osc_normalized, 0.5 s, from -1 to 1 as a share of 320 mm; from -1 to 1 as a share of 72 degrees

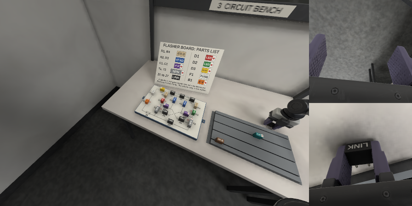R 190 -770 -4, 0 0 -100, -92 -39 0, 32. L 526 452 264, 0 0 -100, 64 -77 0, 94. Base. Head -25 52. Camera 228 -32 551, 56 -26 -79, -42 -91 0

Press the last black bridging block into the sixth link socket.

[-0.001, 0.002, 0.140, 0.000, 0.000, 0.000, 1.00, 0.000, 0.000, 0.000, 0.000, 0.000, 0.000, -1.00, 0.000, 0.000, 0.000, 0.000, 0.000]
